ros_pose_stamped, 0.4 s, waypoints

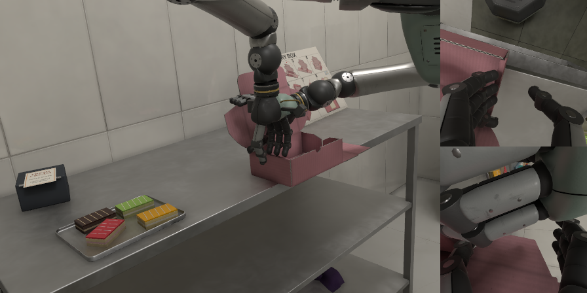R 537 129 947, 34 92 -21, 5 20 98, 118, tips 0 -66 146, 23 70 147, 0 69 147, -23 70 147. L 449 141 891, 4 -2 -100, -19 98 -3, 46, tips 0 32 145, 23 -31 147, 0 -31 147, -23 -33 148. Base. Camera -222 851 1214, 74 -61 -29, -66 -75 -10
right_pose: {position: {x: 0.5371, y: 0.1288, z: 0.9472}, orientation: {x: 0.130, y: 0.766, z: 0.619, w: 0.117}}
right_gripper: {position: 0.1179}
right_thumb: {thumb_x: 0.0000, thumb_y: -0.0662, thumb_z: 0.1458}
right_index: {index_x: 0.0230, index_y: 0.0699, index_z: 0.1466}
right_middle: {middle_x: 0.0000, middle_y: 0.0694, middle_z: 0.1468}
right_ring: {ring_x: -0.0230, ring_y: 0.0698, ring_z: 0.1470}
left_pose: {position: {x: 0.4490, y: 0.1406, z: 0.8908}, orientation: {x: -0.094, y: 0.995, z: -0.014, w: 0.020}}
left_gripper: {position: 0.0458}
left_thumb: {thumb_x: 0.0000, thumb_y: 0.0322, thumb_z: 0.1449}
left_index: {index_x: 0.0230, index_y: -0.0312, index_z: 0.1467}
left_middle: {middle_x: 0.0000, middle_y: -0.0313, middle_z: 0.1473}
left_ring: {ring_x: -0.0230, ring_y: -0.0329, ring_z: 0.1479}
base: {forward: 0.0000, left: 0.0000, turn_left: 0.000}

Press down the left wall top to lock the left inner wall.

right_pose: {position: {x: 0.5381, y: 0.1295, z: 0.9431}, orientation: {x: 0.134, y: 0.765, z: 0.620, w: 0.111}}
right_gripper: {position: 0.1261}
right_thumb: {thumb_x: 0.0000, thumb_y: -0.0863, thumb_z: 0.1371}
right_index: {index_x: 0.0230, index_y: 0.0699, index_z: 0.1465}
right_middle: {middle_x: 0.0000, middle_y: 0.0698, middle_z: 0.1467}
right_ring: {ring_x: -0.0230, ring_y: 0.0701, ring_z: 0.1469}
left_pose: {position: {x: 0.4491, y: 0.1427, z: 0.9033}, orientation: {x: -0.098, y: 0.995, z: 0.001, w: 0.016}}
left_gripper: {position: 0.0351}
left_thumb: {thumb_x: 0.0000, thumb_y: 0.0231, thumb_z: 0.1429}
left_index: {index_x: 0.0230, index_y: -0.0259, index_z: 0.1457}
left_middle: {middle_x: 0.0000, middle_y: -0.0249, middle_z: 0.1457}
left_ring: {ring_x: -0.0230, ring_y: -0.0254, ring_z: 0.1457}
